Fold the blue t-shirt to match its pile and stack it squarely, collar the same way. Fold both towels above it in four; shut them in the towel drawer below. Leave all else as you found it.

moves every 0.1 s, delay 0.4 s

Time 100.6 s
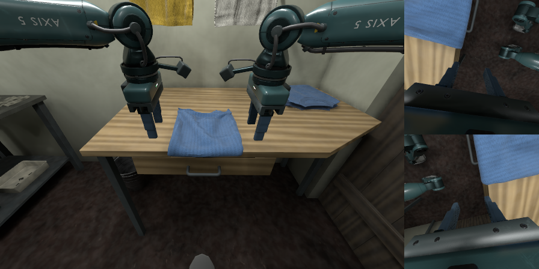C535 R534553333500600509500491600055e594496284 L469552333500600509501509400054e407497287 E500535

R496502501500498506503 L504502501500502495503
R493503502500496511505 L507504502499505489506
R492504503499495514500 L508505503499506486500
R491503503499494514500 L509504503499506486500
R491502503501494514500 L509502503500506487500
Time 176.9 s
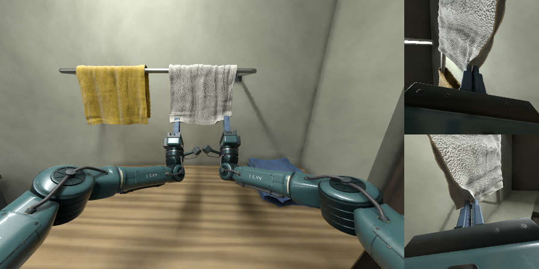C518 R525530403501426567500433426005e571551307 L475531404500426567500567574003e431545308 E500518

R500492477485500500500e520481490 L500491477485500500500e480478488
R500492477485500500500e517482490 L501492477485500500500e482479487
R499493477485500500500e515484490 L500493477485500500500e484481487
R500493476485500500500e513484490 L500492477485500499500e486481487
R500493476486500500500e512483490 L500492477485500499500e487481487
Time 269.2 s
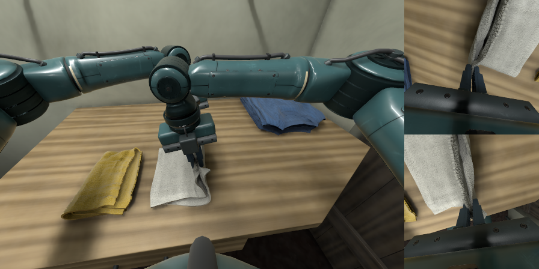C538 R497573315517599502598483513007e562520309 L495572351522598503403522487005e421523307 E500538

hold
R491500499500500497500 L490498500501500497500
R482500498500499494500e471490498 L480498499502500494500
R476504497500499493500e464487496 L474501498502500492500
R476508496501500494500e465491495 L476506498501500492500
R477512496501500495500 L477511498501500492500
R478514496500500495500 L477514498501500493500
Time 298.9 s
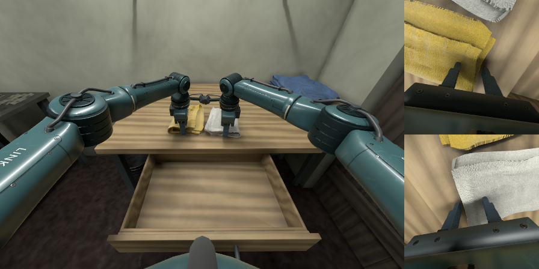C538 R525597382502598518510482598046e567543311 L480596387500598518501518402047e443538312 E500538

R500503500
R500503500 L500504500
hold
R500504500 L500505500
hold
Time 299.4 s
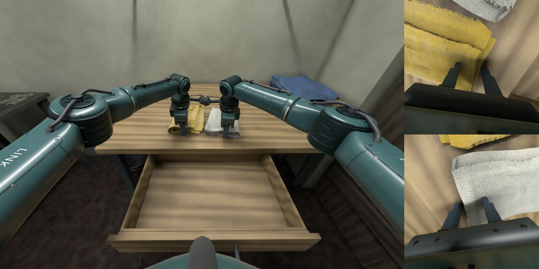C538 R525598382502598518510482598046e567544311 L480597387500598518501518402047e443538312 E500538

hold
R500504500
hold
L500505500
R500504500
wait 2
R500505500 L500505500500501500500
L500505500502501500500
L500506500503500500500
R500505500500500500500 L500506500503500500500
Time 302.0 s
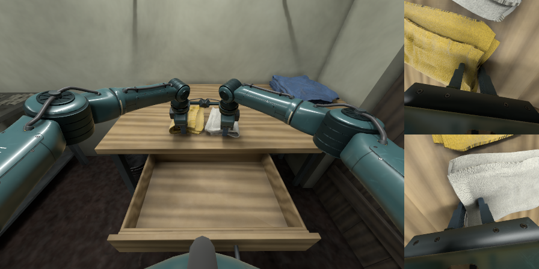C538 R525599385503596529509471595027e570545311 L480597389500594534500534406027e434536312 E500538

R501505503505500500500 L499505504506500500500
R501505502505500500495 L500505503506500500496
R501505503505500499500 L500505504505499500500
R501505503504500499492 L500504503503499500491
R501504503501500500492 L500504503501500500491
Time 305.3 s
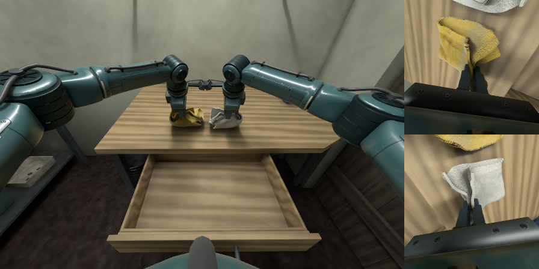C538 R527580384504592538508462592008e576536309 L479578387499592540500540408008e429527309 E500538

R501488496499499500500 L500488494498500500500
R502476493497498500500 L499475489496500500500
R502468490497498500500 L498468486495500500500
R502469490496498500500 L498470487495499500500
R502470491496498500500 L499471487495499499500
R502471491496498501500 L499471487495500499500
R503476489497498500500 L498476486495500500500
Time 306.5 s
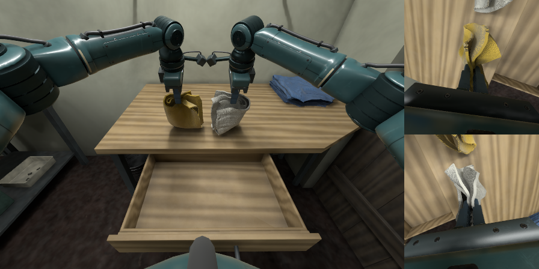C538 R528559376501595530503470595007e576527308 L479558377500596529501529404008e428518307 E500538

R504489486497499500500 L498489486497500500500e497493494
R503493485497499500500e505496496 L498493485497500500500
R503495484497499500500 L498494485497500500500
R503495484497499499500 L499494484497500500500
R503496484497499499500 L498495484
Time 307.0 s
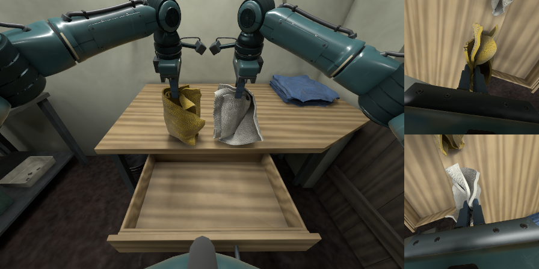C538 R530551369500597525501475597007e579524306 L478549370500597524501524403008e426514305 E500538

R503496485497499500500e509495495 L498496485497500500500
R502499486e510494494 L499499486
R501503487498500500500e508494495 L500503487498500500500
R500505488 L499505488498500500500
R500505488498500500500 L500504488498500500500
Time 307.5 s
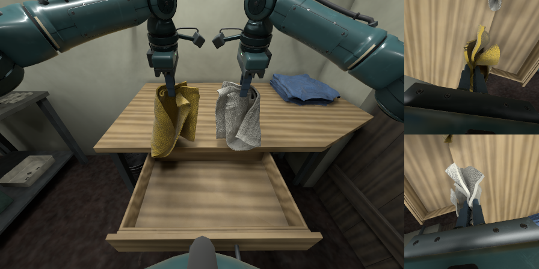C538 R531546361500598520499480598007e582521304 L477545362500598520501520402008e422510303 E500538

R501505488497500500500 L500504488498500500500
R501505488 L500505488498500500500
R500508491498499500500 L500508491498500500500
R500510494 L501510494498500500500
R500512496 L500512496
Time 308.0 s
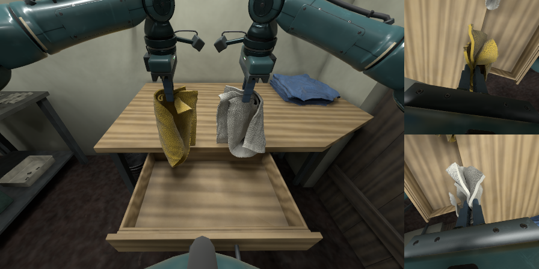C538 R532548354500598517499483598007e587519302 L477547355500599517501517401008e418510302 E500538

R500512495499500500500 L500512496
R500512495 L500512495499500500500
R500512496499500500500 L501512496e497501499
R500513498 L500513497
R500514499499500500500 L500514498
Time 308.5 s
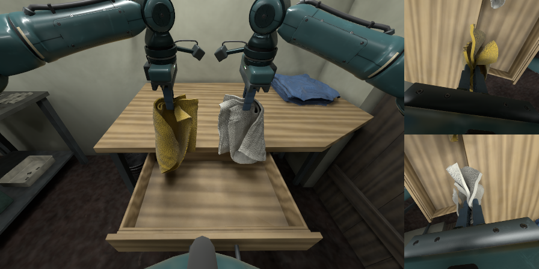C538 R532553350500599515499485599007e589522302 L477551351500599514501514401008e416512301 E500538

R500515499 L500515499
R500515499 L500516500
R500515499 L500515500
R500515500 L500515500
R500515500 L499515499
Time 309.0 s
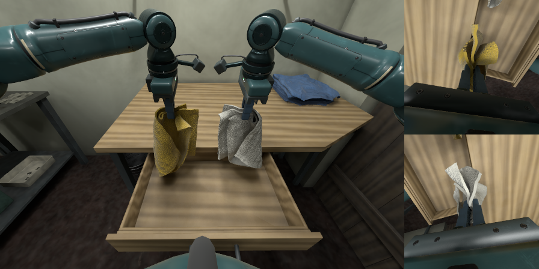C538 R532560349500599514499486599007e591525302 L477558349500599514501514401008e414514302 E500538

R500516499 L500515499
R500515499 L500515499
R500514500 L500514499
R500509500e502501499 L500509500
hold
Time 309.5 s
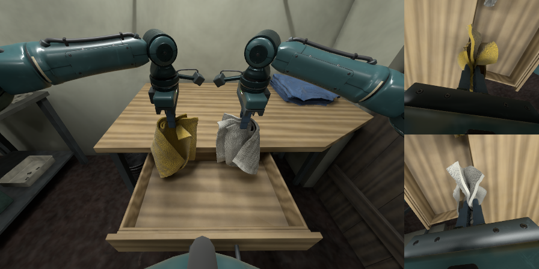C538 R532568349500599514499486599007e593529302 L477567349500599514501514401008e413517302 E500538

hold
hold
hold
hold
hold
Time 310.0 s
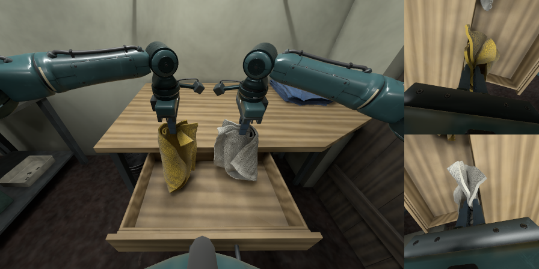C538 R532573349500599514499486599007e594531301 L477571349500599514501514401008e412520303 E500538

hold
hold
hold
hold
hold
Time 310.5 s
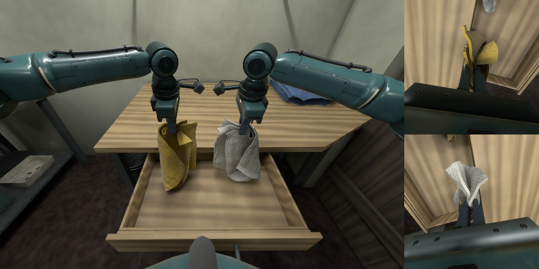C538 R532573349500599514499486599007e594531301 L477571349500599514501514401008e412520303 E500538

hold
hold
hold
hold
hold
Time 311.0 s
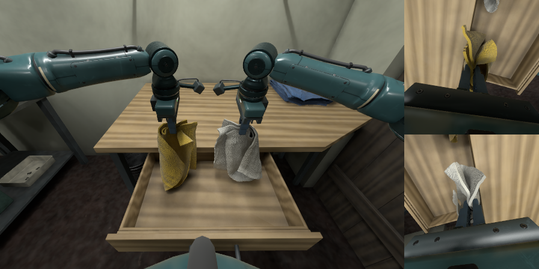C538 R532573349500599514499486599007e594531301 L477571349500599514501514401008e412520303 E500538

hold
hold
hold
hold
hold
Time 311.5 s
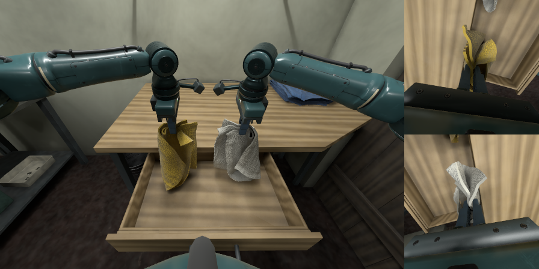C538 R532573349500599514499486599007e594531301 L477571349500599514501514401008e412520303 E500538

hold
hold
hold
hold
hold
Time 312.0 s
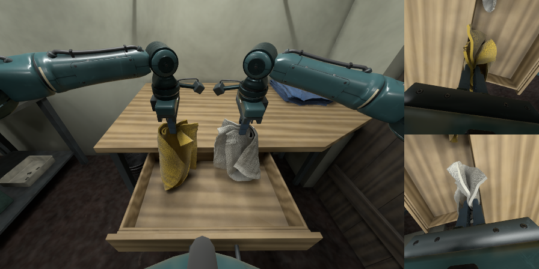C538 R532573349500599514499486599007e594531301 L477571349500599514501514401008e412520303 E500538

hold
hold
hold
hold
hold
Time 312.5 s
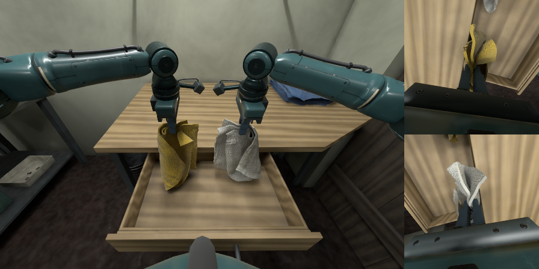C538 R532573349500599514499486599007e594531301 L477571349500599514501514401008e412520303 E500538

hold
hold
hold
hold
hold
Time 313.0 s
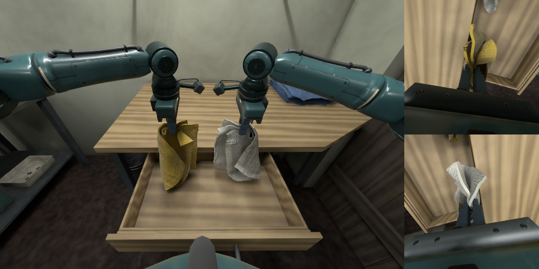C538 R532573349500599514499486599007e594531301 L477571349500599514501514401008e412520303 E500538

hold
hold
hold
hold
hold
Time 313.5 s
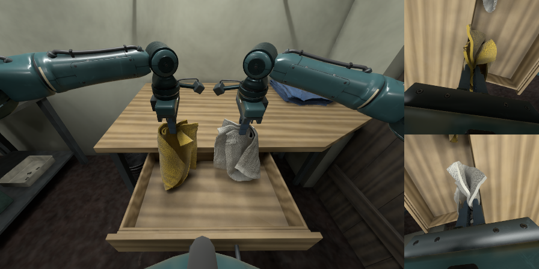C538 R532573349500599514499486599007e594531301 L477571349500599514501514401008e412520303 E500538

hold
hold
hold
hold
R501495495500508501500 L499495495500492499500
R501489490499516502500 L499490490500484498500
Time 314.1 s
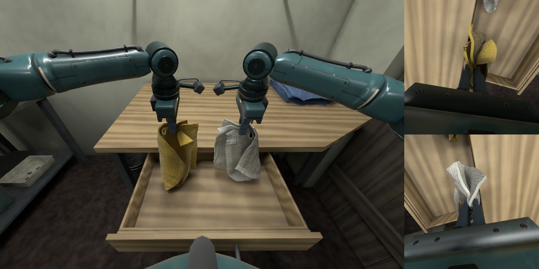C538 R532573349500599514499486599007e594531301 L477571349500599514501514401008e412520303 E500538

R502486488499519503500 L499487488500481497500e495489494
R503488489500519503500 L499487488500481497500
R503489489500519503500 L499488489500480498500
R503488488500520503500 L500488489500480498500
R503488489499520503500 L499488490500481497500
R503489491500520503500 L499488490500481497500
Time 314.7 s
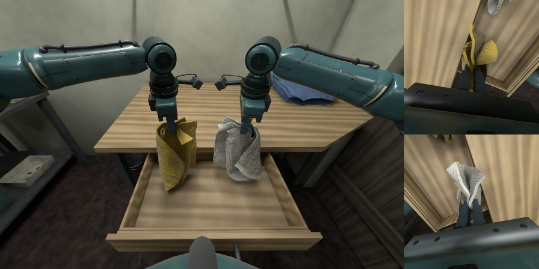C538 R532569345500599514517487598007e595530301 L476568346500599514519514403008e411518302 E500538

R502491492500519502500e504492496 L499491492500480497500
R502494492500519502500 L500494492500480498500
R502497493500520503500 L499497492500481498500
R503499493500520503500 L499499493500481497500e497494496
R503500492500520503500 L499500493500480497500
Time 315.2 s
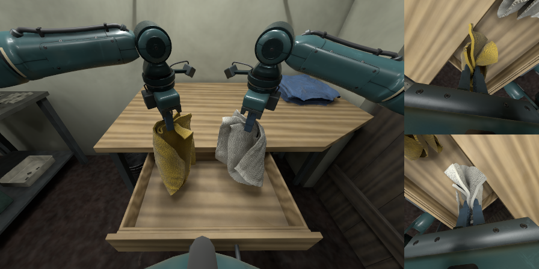C538 R534563340500599514551488585007e598528298 L476562340500599514552512415008e409514299 E500538

R502500492500519503500 L500500493500480497500
R502500494500519503500 L500500493500481498500
R502500495500519503500 L499500494500481498500
R503500497500520503500 L499500497500480497500
R503499499500520503500 L499500499500480497500
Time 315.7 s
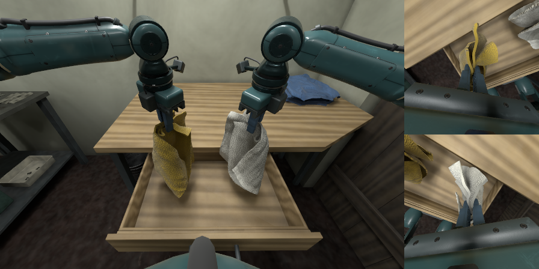C538 R535562336500599514578491562007e600526297 L475560336500599514579509439008e407511297 E500538

R502500500500520503500 L499500500500480497500
R502500500500519503500 L499499500500481497500e500494497
R502500500500519503500 L499499500500481498500
R503499500500519503500 L500499500500481498500
R502500500500520502500e502497498 L500500500500480497500
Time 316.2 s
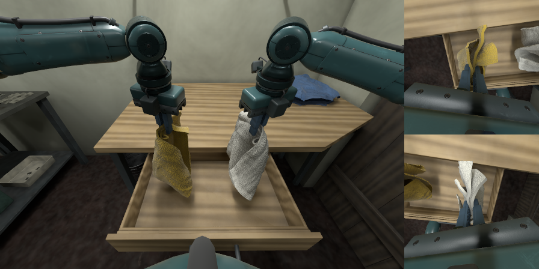C538 R536562334500599514595496532007e602526295 L475561334500599514595504470007e406510296 E500538

R500500500500520502500 L500500500501480497500
R499500500500519503500 L500500500501481498500
R500500500500519503500 L500500500500481498500
R501500500500520503500 L500500500500480497500
R500500500500520503500 L500500500500480497500
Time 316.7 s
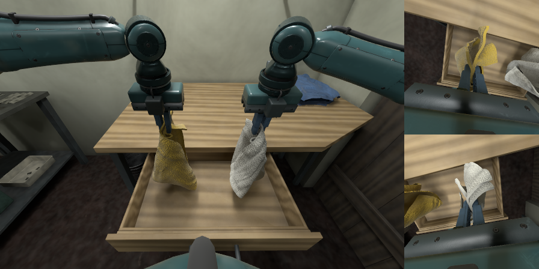C538 R537562334500599514600501497007e602526295 L475560334500599513600499505007e406508295 E500538

R500500501500519503500 L500500501500481497500e501495498
R500500502500519503500 L500500502500481497500
R500500503500520503500 L500499503500480497500
R500500504500520502500e499496500 L500499504500480498500
R500500505500519502500e498494500 L500500505500481498500
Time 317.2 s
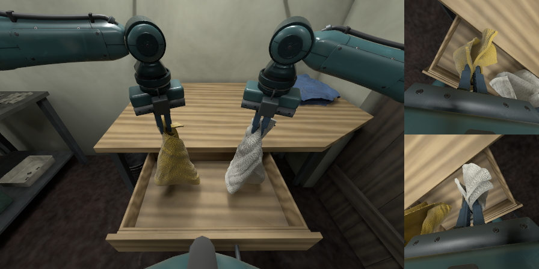C538 R537562334500599514592506462007e602525295 L475561334500599514592495539007e406507295 E500538

R500499505500519503500e499497500 L500500505501481497500
R499499504500519503500 L500500504501481497500
R499499504500520503500 L500500504500480498500
R500500504501520503500 L500500504500480498500
R501500504501520503500 L500500504500481497500
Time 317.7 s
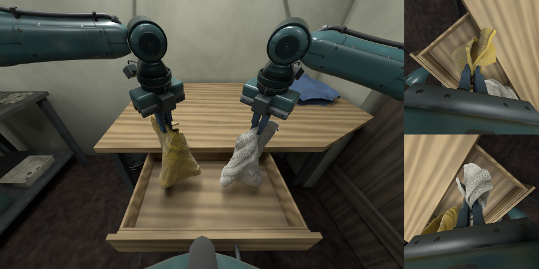C538 R537562335500599514574509433007e602524295 L475561336500599514572491568007e408506295 E500538

R500500503500519503500 L500499503500481497500e502495498
R500500503500519503500 L500500502500481497500
R500500502500519503500 L500500502501481498500
R500499502500520502500 L500500502501480498500
R500499502500520502500 L500499503500480497500
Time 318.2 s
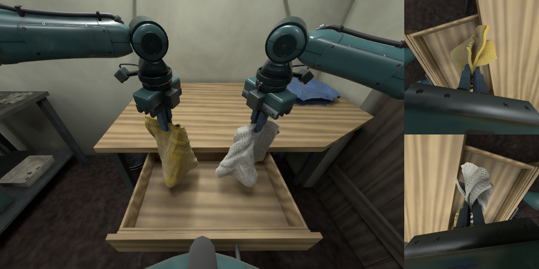C538 R537562338500599514545513412007e601524295 L475561338500599514544487589007e409505295 E500538

R500500503500518503500 L500500503500482497500
R500500502500511502500 L500500502500489498500
L500500500
L499499499500499500500
hold
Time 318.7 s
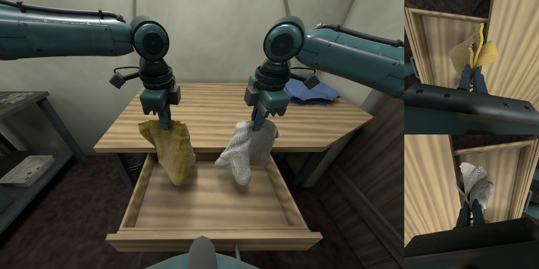C538 R537561339501599514511514402007e600524296 L475560339500599514509486599007e410503294 E500538

L500500500
R500500500500501500500
hold
hold
hold
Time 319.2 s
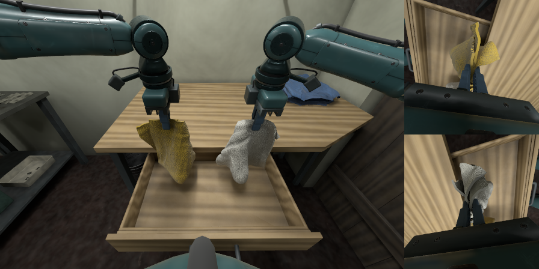C538 R537562339500599514501514401007e600524296 L475560340500599514499486599007e410503294 E500538

hold
hold
hold
hold
hold
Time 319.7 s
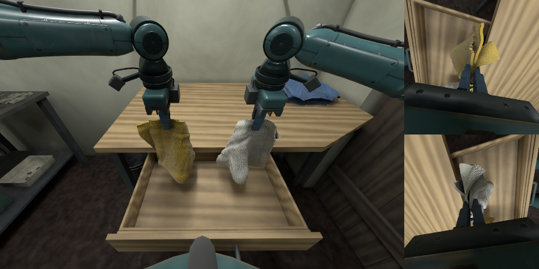C538 R537562339500599514501514401007e600524296 L475560340500599514499486599007e410503294 E500538

hold
hold
hold
hold
hold
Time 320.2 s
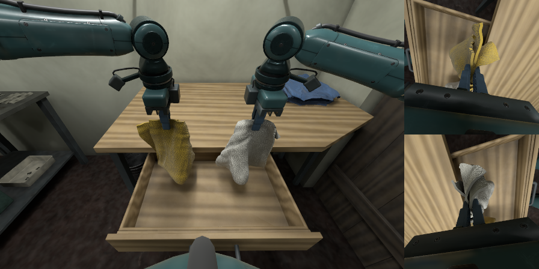C538 R537562339500599514501514401007e600524296 L475561340500599514499486599007e410503294 E500538

hold
hold
hold
hold
hold
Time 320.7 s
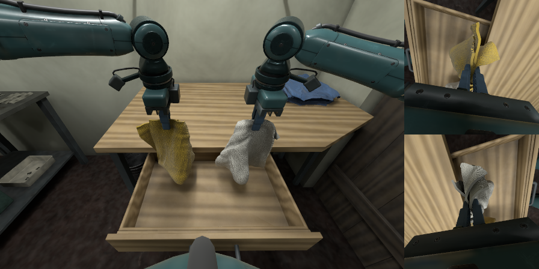C538 R537562339500599514501514401007e600524296 L475561340500599514499486599007e410503294 E500538

hold
hold
hold
hold
hold
